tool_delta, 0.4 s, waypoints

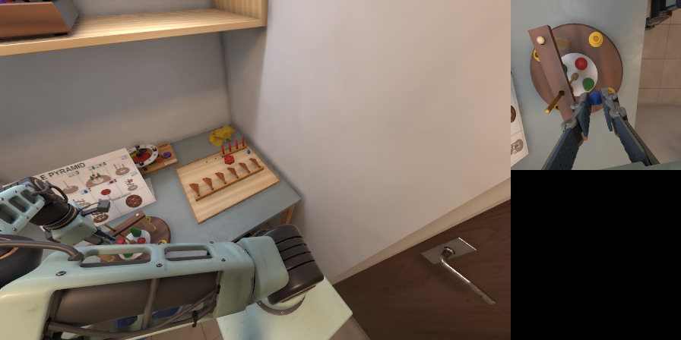R -491 589 200, 1 100 0, 73 0 -69, 19. Base. Camera 788, 0 74 67, 100 0 0

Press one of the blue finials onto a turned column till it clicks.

R441451482501499500490 B500500500
